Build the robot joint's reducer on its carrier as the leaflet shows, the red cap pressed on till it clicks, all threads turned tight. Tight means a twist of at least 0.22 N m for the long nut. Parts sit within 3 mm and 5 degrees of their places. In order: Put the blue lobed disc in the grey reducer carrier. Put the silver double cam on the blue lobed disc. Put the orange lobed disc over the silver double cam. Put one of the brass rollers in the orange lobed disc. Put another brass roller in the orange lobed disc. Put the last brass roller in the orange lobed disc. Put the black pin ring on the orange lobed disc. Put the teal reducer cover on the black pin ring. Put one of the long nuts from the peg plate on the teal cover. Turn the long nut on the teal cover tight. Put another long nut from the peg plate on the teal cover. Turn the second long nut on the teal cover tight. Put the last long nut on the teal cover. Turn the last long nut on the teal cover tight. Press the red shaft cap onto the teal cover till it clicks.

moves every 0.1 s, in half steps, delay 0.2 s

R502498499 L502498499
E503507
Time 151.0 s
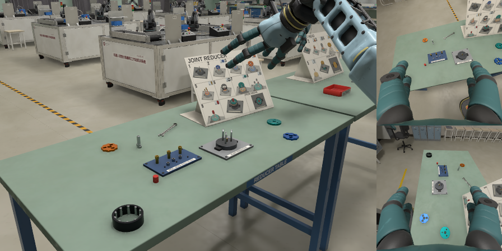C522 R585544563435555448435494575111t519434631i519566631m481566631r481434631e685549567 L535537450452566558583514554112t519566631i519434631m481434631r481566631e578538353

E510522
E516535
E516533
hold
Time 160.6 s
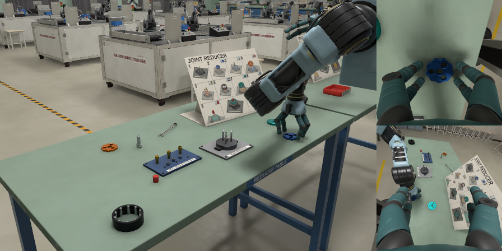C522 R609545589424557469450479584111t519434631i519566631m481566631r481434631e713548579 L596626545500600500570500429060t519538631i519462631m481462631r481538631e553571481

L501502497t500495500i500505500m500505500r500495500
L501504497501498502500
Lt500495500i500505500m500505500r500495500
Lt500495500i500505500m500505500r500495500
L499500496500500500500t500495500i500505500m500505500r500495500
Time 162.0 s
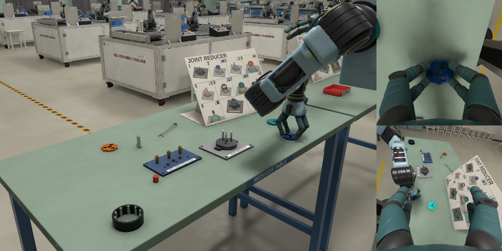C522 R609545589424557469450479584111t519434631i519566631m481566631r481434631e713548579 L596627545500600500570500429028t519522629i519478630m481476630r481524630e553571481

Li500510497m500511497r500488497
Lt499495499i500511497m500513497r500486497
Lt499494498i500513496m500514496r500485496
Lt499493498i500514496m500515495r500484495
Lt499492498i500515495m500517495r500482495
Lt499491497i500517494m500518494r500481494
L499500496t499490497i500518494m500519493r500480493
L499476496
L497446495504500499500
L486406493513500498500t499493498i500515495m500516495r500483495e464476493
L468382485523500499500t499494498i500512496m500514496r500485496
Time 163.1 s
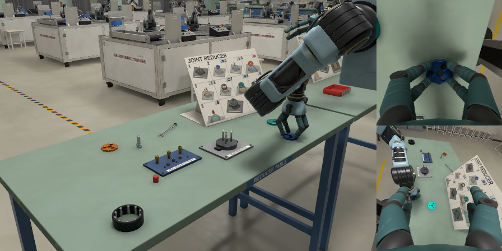C522 R609545589424557469450479584111t519434631i519566631m481566631r481434631e713548579 L596626545500600500571500429026t519521629i519478630m481476630r481524630e553571481

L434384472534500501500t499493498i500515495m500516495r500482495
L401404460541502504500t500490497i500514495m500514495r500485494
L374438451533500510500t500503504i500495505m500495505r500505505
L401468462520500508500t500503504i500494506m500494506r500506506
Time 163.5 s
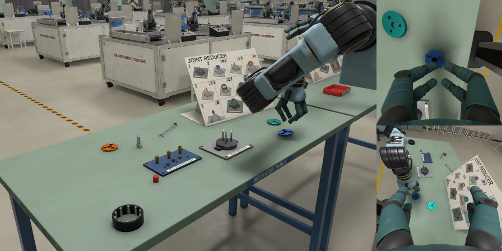C522 R609545589424557469450479584111t519434631i519566631m481566631r481434631e713548579 L591609544500599512571508430009t518515628i519490626m481489626r481511627e545567477

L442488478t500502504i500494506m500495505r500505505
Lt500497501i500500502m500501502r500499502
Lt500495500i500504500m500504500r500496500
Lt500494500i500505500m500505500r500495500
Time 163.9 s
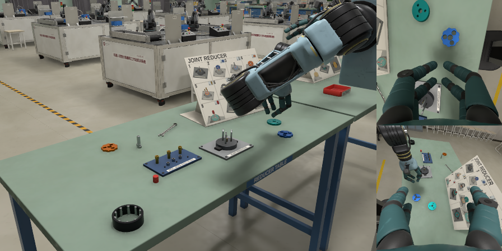C522 R608545589424557469450479584111t519434631i519566631m481566631r481434631e713548579 L575601538497596527570521432010t519515631i519488631m481487631r481513631e534563461

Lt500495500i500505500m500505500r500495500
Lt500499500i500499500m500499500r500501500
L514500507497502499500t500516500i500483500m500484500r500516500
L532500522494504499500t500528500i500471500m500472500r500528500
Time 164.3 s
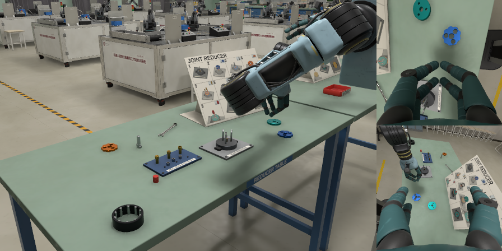C522 R609545589424557469450479584111t519434631i519566631m481566631r481434631e713548579 L574601538496596526570521432000t519508631i519493631m481492631r481508631e534563461

L556508542487508499500t500526500i500473500m500474500r500526500
L576520557483512499500
L577538559474514498500
L564556549467514498500
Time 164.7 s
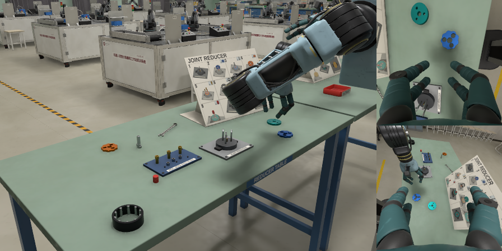C522 R608545589424558469450479584111t519434631i519566631m481566631r481434631e713548579 L578602541497597523568519430046t519532632i519470632m481470632r481530632e537563467

L541560530467512498500
L520554513476508499500r500501500
L508536502487504499500
hold
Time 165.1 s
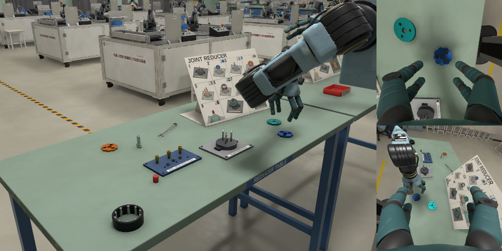C522 R609545589424558469450479584111t519434631i519566631m481566631r481434631e713548579 L589610550499600506563505422059t519538632i519462631m481463631r481537631e547565483

L501506497
hold
hold
hold
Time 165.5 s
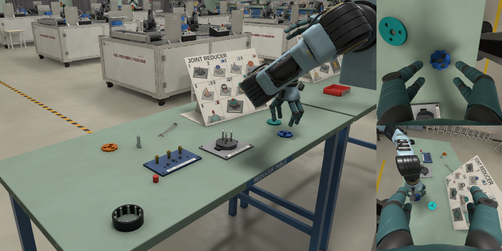C522 R609545589424558469450479584111t519434631i519566631m481566631r481434631e713548579 L590614550500600500562500421060t519538631i519462631m481463631r481537631e550565485

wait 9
L503514498500502500500
L506532498
L509550499
L506558498500502500500
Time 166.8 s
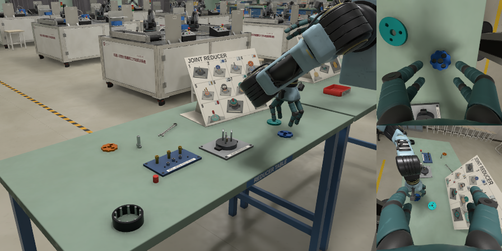C522 R609545589424557469450479584111t519434631i519566631m481566631r481434631e713548579 L590615551500600500561500421060t519538631i519462631m481463631r481537631e550565485

L505552497
L502540496
L501524497
hold
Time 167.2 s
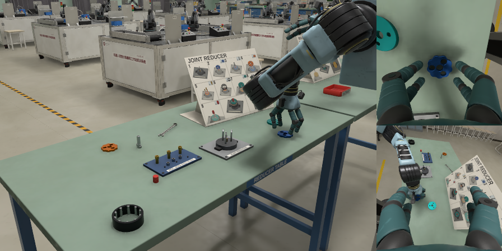C522 R609545589424557469450479584111t519434631i519566631m481566631r481434631e713548579 L592624551500600499560500420060t519538631i519462631m481463631r481538631e553568485

hold
hold
hold
Lt500495500i500505500m500505500r500495500
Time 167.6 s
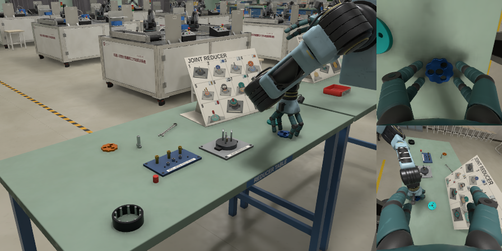C522 R609545589424557469450479584111t519434631i519566631m481566631r481434631e713548579 L592627551500600500560500420060t519538631i519462631m481463631r481538631e553568484

hold
Lt500495500i500505500m500505500r500495500
Lt500495500i500505500m500505500r500495500
Lt500495500i500505500m500505500r500495500
Lt500494500i500505500m500505500r500495500
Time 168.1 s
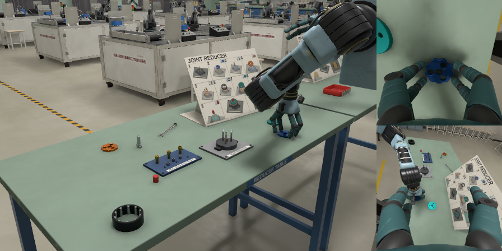C522 R609545589424557469450479584111t519434631i519566631m481566631r481434631e713548579 L592627551500600500560500420050t519533632i519467631m481467631r481533631e553568484

Lt500497500i500505500m500505500r500495500
Lt500500499i500500499m500505500r500494500
Li500499500m500500499r500494500
Lt500492498i500510498m500509498r500491498
Lm500510498r500491497
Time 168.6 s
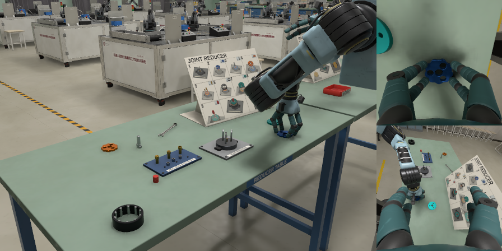C522 R609545589424557469450479584111t519434631i519566631m481566631r481434631e713548579 L592627551500600500560500420043t519529632i519470631m481472632r481527632e553568484

hold
hold
Lt500496500i500507499m500509498r500493499
Lt500495499i500508498m500509498r500493499
